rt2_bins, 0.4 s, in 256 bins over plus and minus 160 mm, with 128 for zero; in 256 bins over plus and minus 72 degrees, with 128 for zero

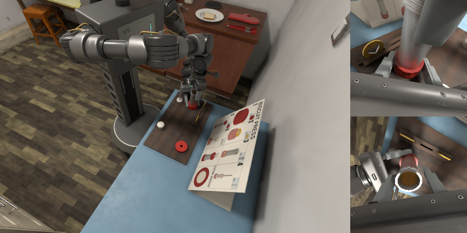R 443 94 122, 0 0 -100, 80 -60 0, 63. L 442 93 26, 70 -59 -41, -64 -76 0, 56. Base. Camera 760 -488 790, -36 47 -81, 75 66 5

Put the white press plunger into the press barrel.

0 124 125 154 135 125 133 108 128 128 128 128 128 128 147 128 128 128
